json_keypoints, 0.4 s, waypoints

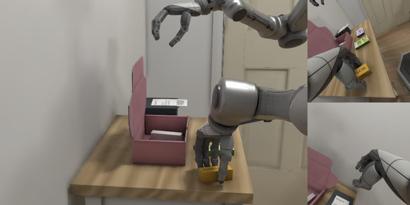R 527 -382 281, 43 18 -88, 90 -12 41, 33, tips 15 26 134, 25 75 135, 7 75 135, -11 76 131. L 441 29 22, 0 0 -100, -18 98 0, 52, tips 13 -15 134, 25 -81 135, 7 -85 135, -11 -85 131. Camera 644 935 449, -6 -96 -27, -100 6 0
{"right": {"points": [475.3, -403.0, 387.2, 503.0, -378.4, 270.1, 550.9, -384.9, 292.1], "thumb": [14.5, 25.9, 134.2], "index": [25.2, 75.1, 135.0], "middle": [6.6, 75.4, 135.4], "ring": [-11.5, 76.0, 130.9]}, "left": {"points": [441.0, 28.6, 142.0, 434.4, 63.9, 22.0, 447.5, -6.7, 22.0], "thumb": [12.8, -14.9, 133.8], "index": [25.0, -81.4, 135.2], "middle": [6.6, -84.6, 135.3], "ring": [-11.0, -85.0, 131.3]}}

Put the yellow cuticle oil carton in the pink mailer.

{"right": {"points": [475.3, -403.0, 387.3, 503.0, -378.3, 270.1, 551.0, -384.8, 292.1], "thumb": [14.0, 25.7, 134.2], "middle": [6.6, 75.6, 135.4]}, "left": {"points": [441.0, 28.6, 142.1, 435.7, 57.5, 22.1, 446.4, -0.3, 22.1], "thumb": [14.2, -21.5, 133.8], "index": [24.9, -74.4, 135.2], "middle": [6.6, -76.4, 135.3], "ring": [-11.0, -76.9, 131.3]}}
